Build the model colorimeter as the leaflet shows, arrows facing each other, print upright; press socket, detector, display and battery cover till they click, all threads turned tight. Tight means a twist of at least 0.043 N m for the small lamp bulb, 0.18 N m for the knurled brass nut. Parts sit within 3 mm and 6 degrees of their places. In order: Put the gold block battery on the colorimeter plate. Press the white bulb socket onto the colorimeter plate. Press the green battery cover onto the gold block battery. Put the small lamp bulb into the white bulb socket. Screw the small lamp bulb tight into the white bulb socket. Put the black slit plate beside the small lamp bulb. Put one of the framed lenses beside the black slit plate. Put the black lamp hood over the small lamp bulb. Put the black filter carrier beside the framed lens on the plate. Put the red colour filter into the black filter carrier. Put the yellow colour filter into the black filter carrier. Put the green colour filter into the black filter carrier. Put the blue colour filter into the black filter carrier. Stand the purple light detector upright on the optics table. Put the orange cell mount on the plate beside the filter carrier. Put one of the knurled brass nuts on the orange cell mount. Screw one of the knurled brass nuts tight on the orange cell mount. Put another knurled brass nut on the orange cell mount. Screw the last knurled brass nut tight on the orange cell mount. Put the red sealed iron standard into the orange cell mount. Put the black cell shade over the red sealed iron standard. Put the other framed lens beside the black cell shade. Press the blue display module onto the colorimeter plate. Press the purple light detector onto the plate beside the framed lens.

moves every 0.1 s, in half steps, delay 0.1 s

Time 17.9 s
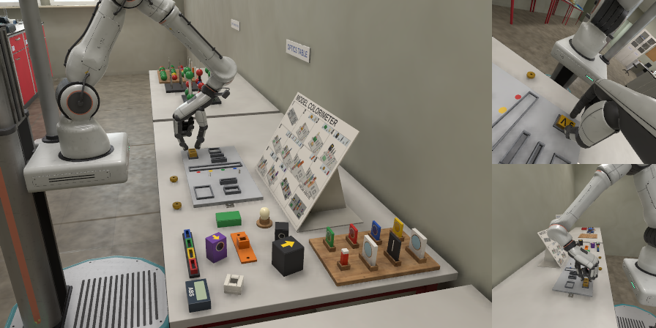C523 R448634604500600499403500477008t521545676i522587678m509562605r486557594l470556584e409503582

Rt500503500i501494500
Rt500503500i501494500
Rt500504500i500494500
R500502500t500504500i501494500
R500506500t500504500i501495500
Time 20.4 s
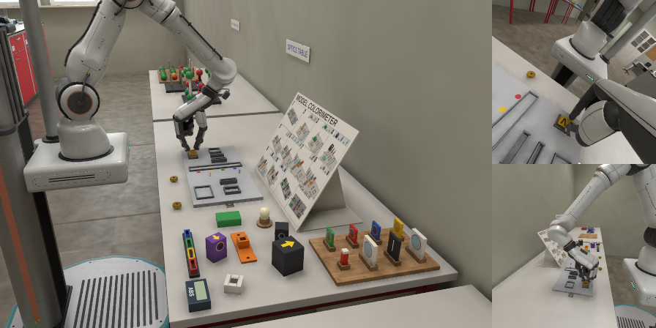C523 R448633604500600499402500478016t521540677i522593679m509561602r486559588l470556579e409502581

Rm500500503r500500503l500500502
Rm500500503r500500503l500500502
Rl500500502
Rr500499502l500500503
R502488490500498500500t500496500i500503500
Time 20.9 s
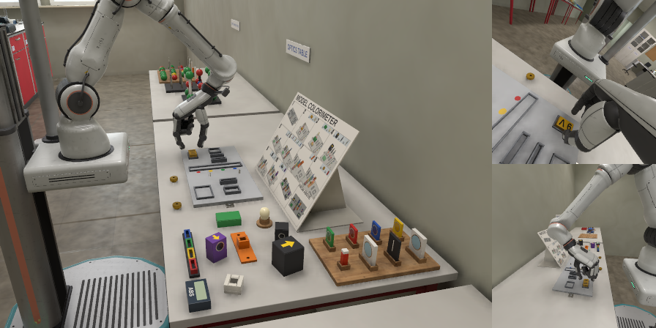C523 R448632604500600499403500478025t521534677i521599678m509561605r486558593l469556582e409502581

R506470472500494500500i500504500l501500502
R513460444500490500500
R517462416500486500500
R523470398500482500500
R525476392498480500500
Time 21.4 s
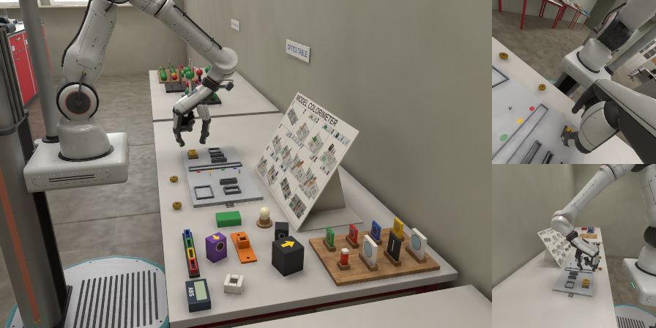C523 R452624588501600501405501467031t521530677i522603678m509561606r486557594l470556584e404498574

R523482392498480500500
R523484390496480500500
R525488390496480500500
R525490390496480500500
R525492388496480500500
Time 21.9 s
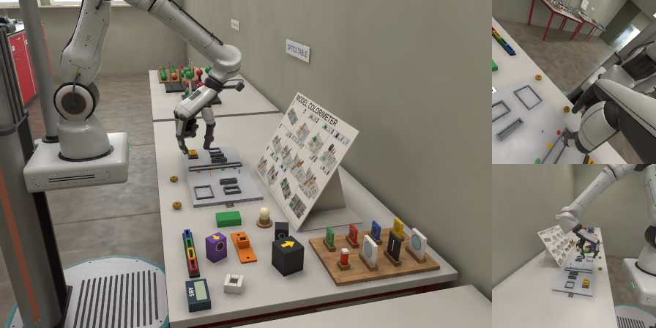C523 R458620562500600502412501452031t521530677i522603678m509561606r486557594l470556584e402497567

R525494390496480500500
R525494390496478500500
R525494388496478500500
R525496390496480500500
R525498388496480498500
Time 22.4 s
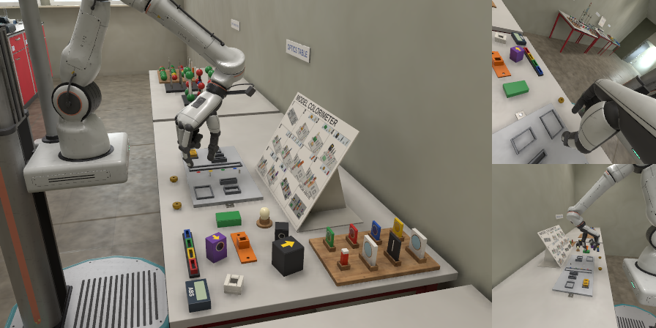C523 R466618529499600502424501435031t521530677i522603678m509561606r486557594l470556584e403497559

R525500390496478498500
R525498390496478498500
R527500388496480500500
R525502388496480500500
R525504390498480498500
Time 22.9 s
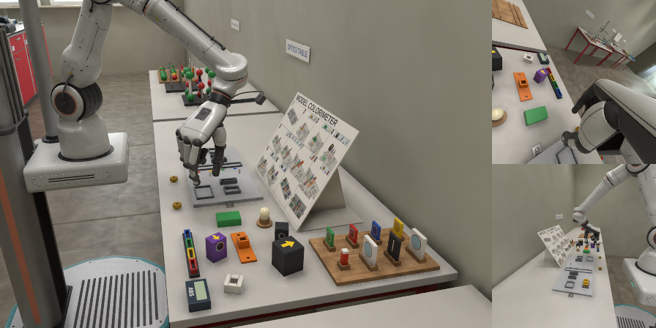C523 R473619500499600501438500422031t521530677i522603678m509561606r486557594l470556584e406499551

R525504392498478498500
R525504390496478498500
R525506392496480498500
R525506392496480498500
R525508390496480498500
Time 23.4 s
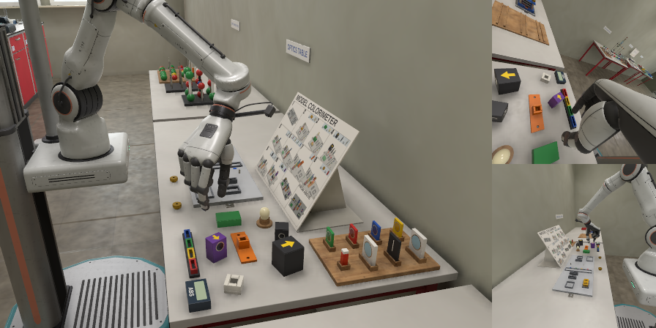C523 R479620473499600502452501412031t521530677i522603678m509561606r486557594l470556584e410502543

R525512390498480498500
R525514392498480498500
R525516394496480498500
R525518392496478498500
R523524396496480496500
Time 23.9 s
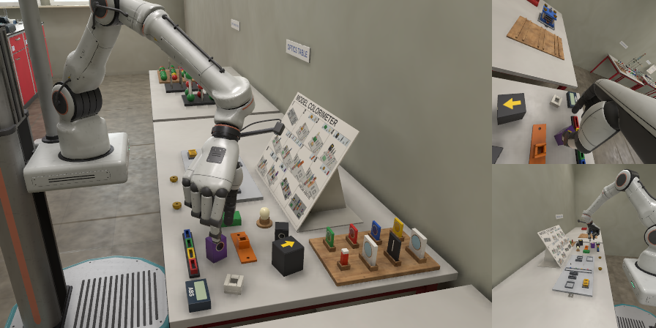C523 R487624441498600502472501404031t521530677i522603678m509561606r486557594l470556584e417513527

R521532404496482496500
R517536424496486498500
R511534452496492498500
R506526478496496496500
hold
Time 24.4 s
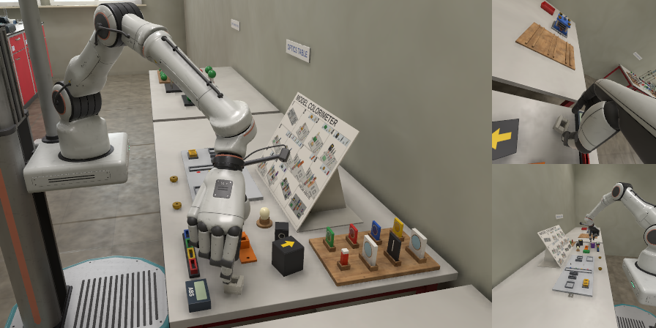C523 R491633424499600501482501402031t521530677i522603678m509561606r486557594l470556584e421522518

hold
hold
R500498500500498500500
hold
R498498500500500500500
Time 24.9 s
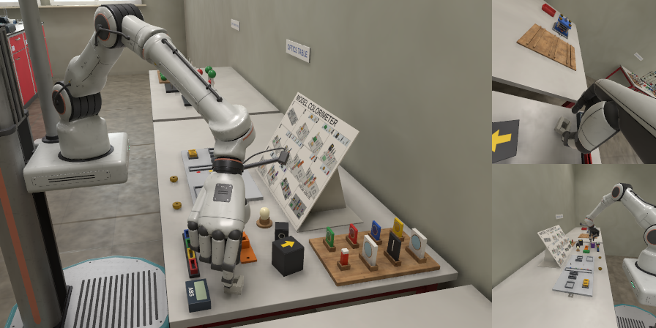C523 R491634424499600500483500401031t521530677i522603678m509561606r486557594l470556584e421523517

R498502502
R502510504
R504518504
R504524504498502500500
R500524504
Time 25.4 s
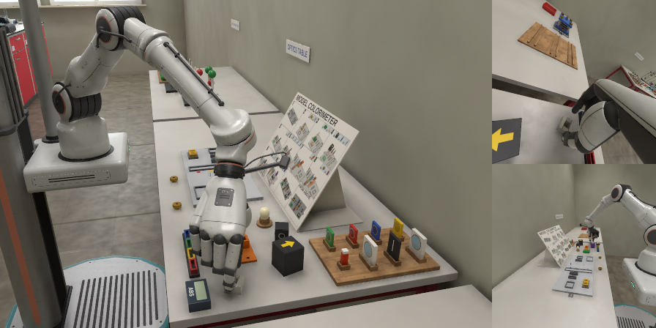C523 R492637424499600500483500402031t521530677i522603678m509561606r486557594l470556584e422524516

R498522504
R498514502t500504499i500498499
R500508502t501512498i501490498m500500498r500500498l500500499
R500504500t500503500i500497500m499500500r499500500l500499500
R498500500t500505499i500495499m499500499r500500499
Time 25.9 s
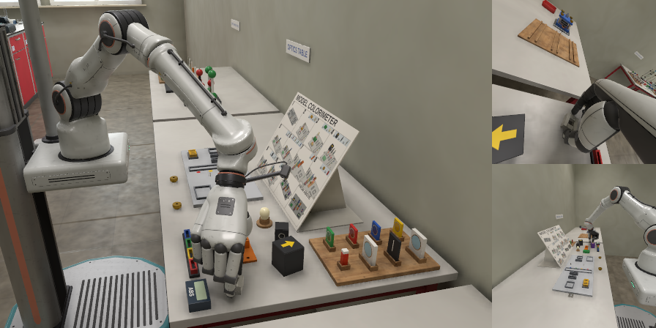C523 R492642425499600500482499402021t522537676i522597677m509561605r486557593l470556584e424526516

Rt501517496i502484496m500500496r500501497l501500497
Rt501521495i502479495r500500496
Rt502527492i503474492m500500495r500500496l501501496
R500496502t503530490i504471490m500500495r500500496l501501496
R498490502t504533489i505468489m500500496r500501496
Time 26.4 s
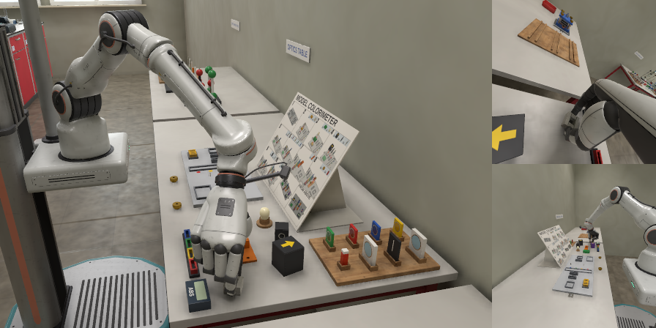C523 R492642424499600500482499402014t521542675i522593677m509561599r486557589l470556580e424526515

R498484502m500500496r500501496l501501497
R498476502m500500496r500501496l500501497
R498474502m500500496r500501496l500501497
R498480500t504533488m500501496r499501496l500501497
hold
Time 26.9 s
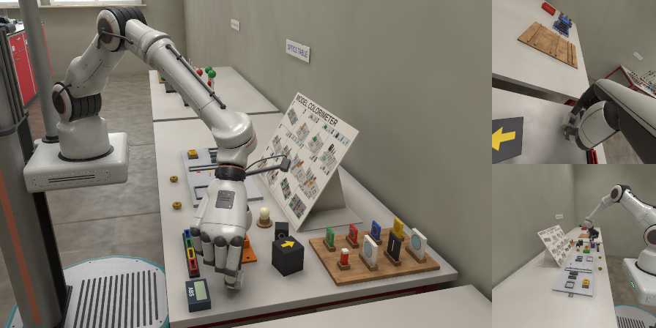C523 R492637424500600499482499402014t521542676i523592677m509562591r486559582l470558574e423524517

Rm500502498r499502498l500501498
hold
R500498502
hold
R498484510
R496462522
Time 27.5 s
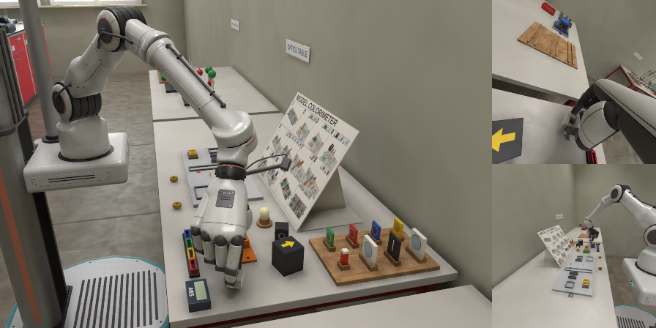C523 R492637424499600500482499402015t521542676i523593677m509564589r485560580l469559572e423524516

R494444544500496500500
R489442574500494500500
R487448594500494500500
R485458604500494500500
R485468608502494502500
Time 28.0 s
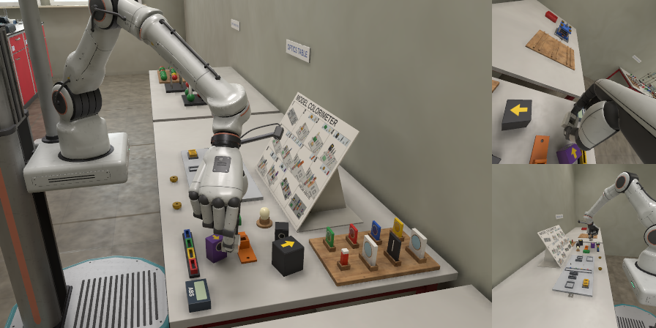C523 R490624442500600498486499401015t521542676i523593677m509564589r485560580l469559572e416512527

R485474610502494502500
R485478610502494502500
R485480610502494500500
R485484612502494500500
R485486612502494502500
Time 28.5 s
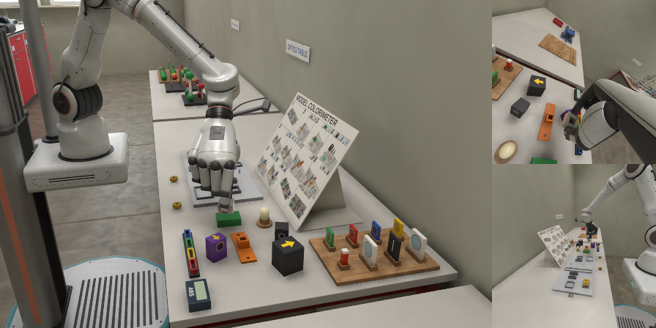C523 R486618471501600498491498400015t521542676i523593677m509564589r485560580l469559572e406500542

R485488612504494502500
R487490612504494502500
R485492610502494502500
R485494612502492502500
R485496614504492502500
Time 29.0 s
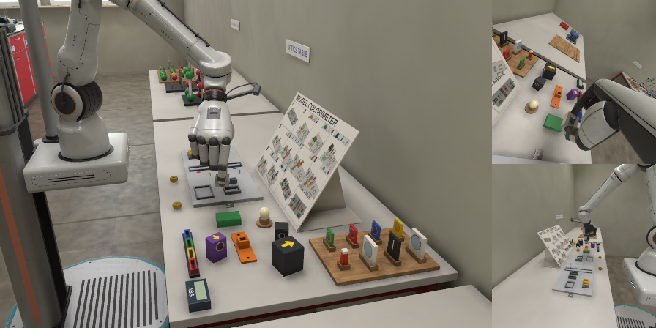C523 R482615500500600497497497400015t521542676i523593677m509564589r485560580l469559572e396495554

R487498614504494500500
R487498612504494500500
R485500610502492502500
R485502610502492502500
R487504612504494502500
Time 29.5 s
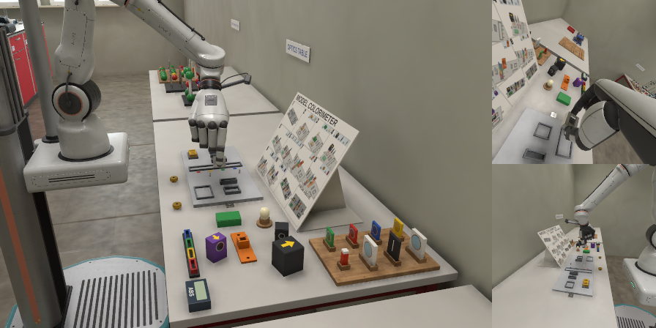C523 R479615530501600497504497400015t521542676i523593677m509564589r485560580l469559572e388492561

R487504612504494502500
R487504610504494502500
R485506610504492500500
R487510610504492500500
R487512612502494502500
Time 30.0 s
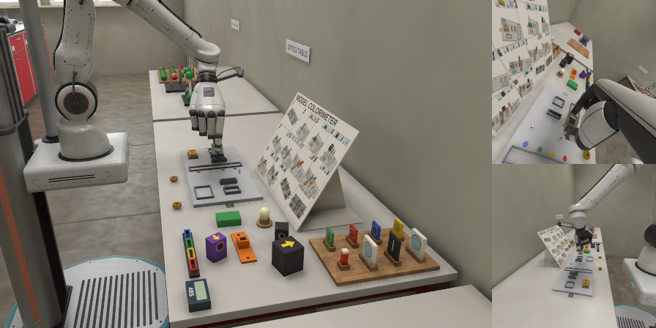C523 R475617563501600497511497401015t521542676i523593677m509564589r485560580l469559572e388492568

R487514612502494502500
R487516612504492502500
R485518610504492502500
R487522608504494500500
R487528608504494500500
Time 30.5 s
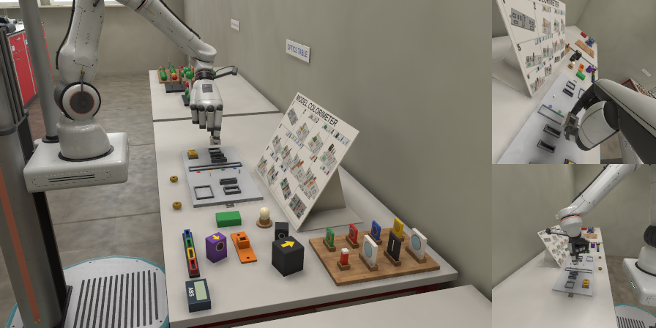C523 R471620590501600496516496401015t521542676i523593677m509564589r485560580l469559572e392495576

R487536604504494502500
R489544592502494502500
R491546570t505532488r500501499
R494544542504496500500
R498532518
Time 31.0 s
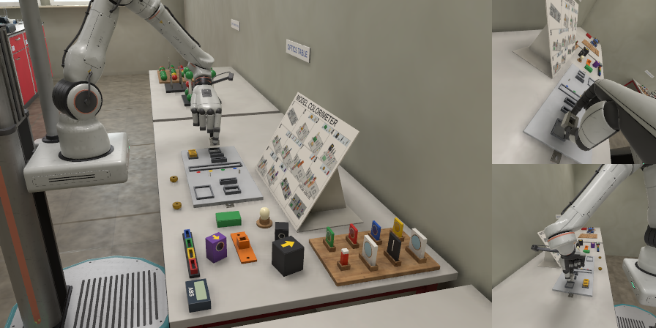C523 R468631613500600496520496402015t522543675i523593677m509564589r486561580l469559572e400501591

R500514506
hold
hold
hold
R498500496
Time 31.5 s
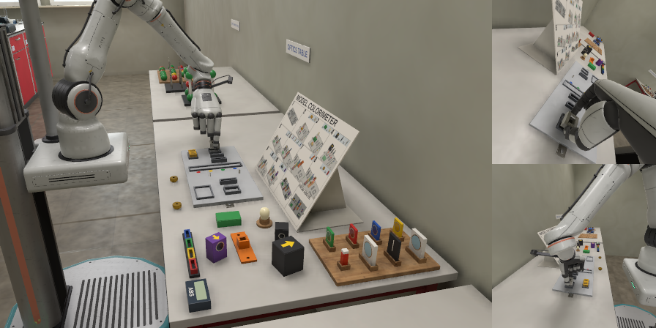C523 R468634615500600497521497402014t523543675i523593677m509564589r486561579l469559572e401503593

R500504496
R500508496502500500500
R500510496
R500508496502498500500
R500508496
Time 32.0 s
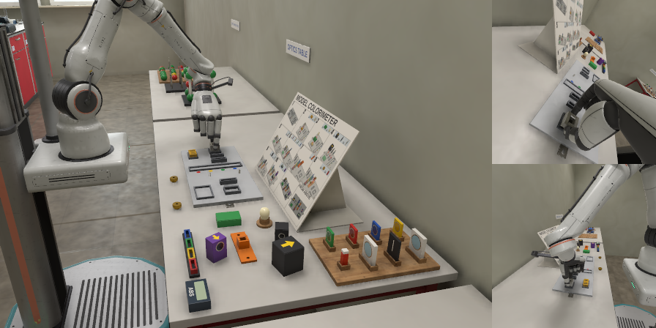C523 R469637615500600499522499402014t523543675i523593677m509564589r486561579l469559572e402503594

R498508496
R498508498
R498498498
hold
hold
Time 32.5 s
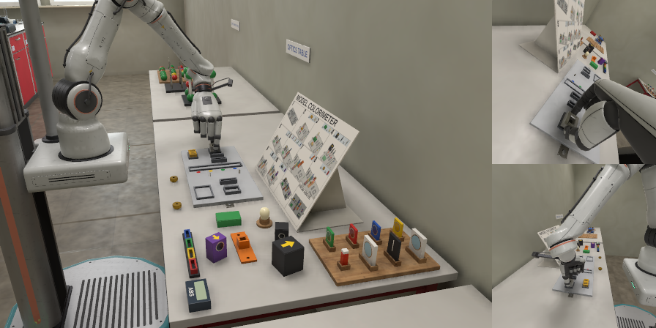C523 R468637614500600499522499402014t523543675i523593677m509564589r486561579l469559572e402503594

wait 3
Rt503533488i505466487
R498504498498500502500
R500508500496498504500
R500512500
R498514498
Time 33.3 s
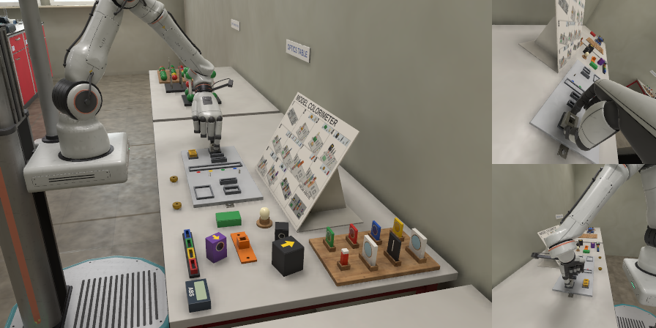C523 R468637615499600497523498403014t522543675i524593677m509564589r486561579l469559572e403504594

R498518496500500502500
R498522496
R498524496t503534487
R496526496
R498526496
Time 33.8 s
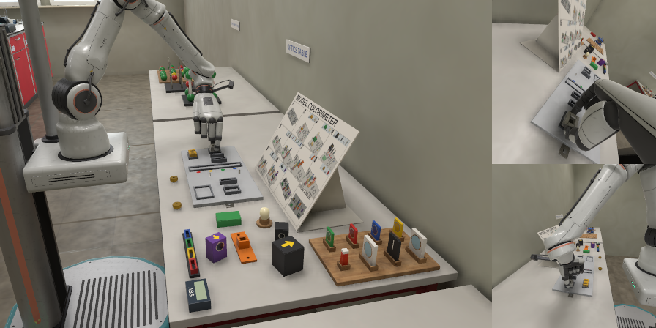C523 R469639615498600497523497403014t522542675i524593677m509564589r486561579l469559572e404505596

R498528496
R498532496
R500500498500500500500
hold
hold
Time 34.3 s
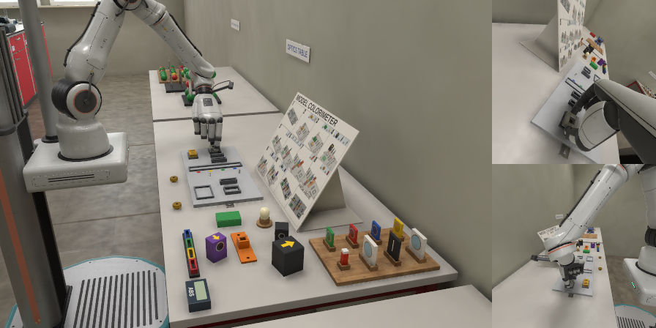C523 R468639615499600496522497403015t522542675i524593677m509564589r486561579l469559572e404505596

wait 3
R498502498
hold
R498500496500500502500
hold
hold
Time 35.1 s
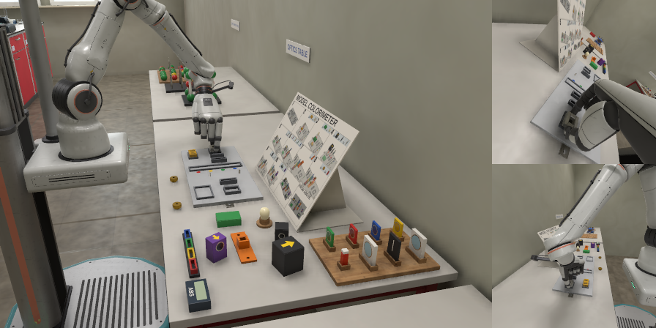C523 R468639615498600497522497403015t522542675i524592677m509564589r486561579l469559572e404505595

R498498498
hold
R498496498
R498494498
hold
R498498498
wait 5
Rt501520494i501481494
Rt500502500i500498500
Rt500499500i500501500
Rt500499500i501501500
Rt500499500i500501500
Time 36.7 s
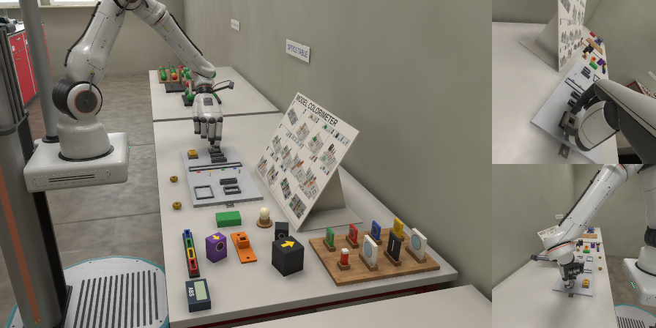C523 R468639615498600496522497403018t522540676i524595678m509564589r486561579l469559572e404505595

Rt500498500i500502500
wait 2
R500496498t500496500i499501500m500498507r500498506l501498505
R500490498i498501500m500499508r500498505l500498505
R500480498t499496501i498502501m500500509r500498509l501497508
R500472498m500500508l500499505
R498468496i499501500m500499507r500499507l500501504
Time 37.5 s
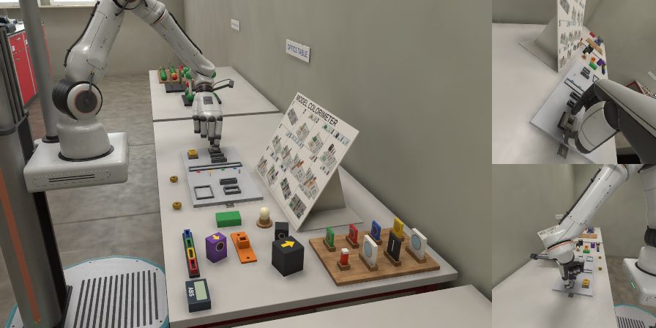C523 R468636615498600497523497403026t522534676i522599678m509562599r486558588l469556580e402503594

R498472498r500500503l501500502
R498480498m500500502r500500503l501499503
R500490498l501499502
hold
hold
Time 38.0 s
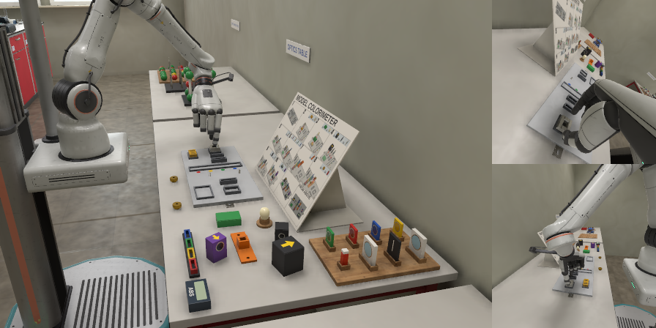C523 R468631615498600497522497403026t521533677i521600678m509561605r486558593l470556584e400502592

hold
R502494472t500495500i500505500
R507490444t500494500i500506500
R511490416502500500500i500505500
R513492400l500500501
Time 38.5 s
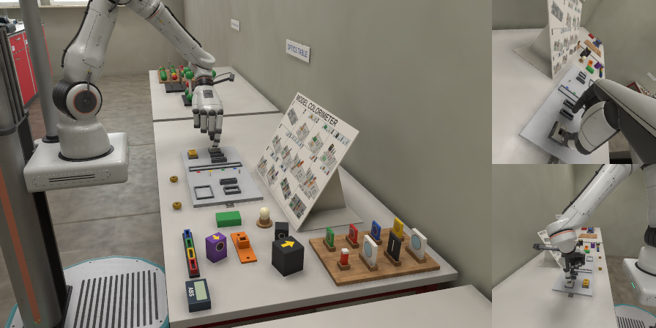C523 R470630604498600497523498403035t521528677i521605678m509562605r486558594l470556584e399499586

R513494392500502498500
R513496390500502498500
R513498392l501500500
R513498390498502498500
R513496392
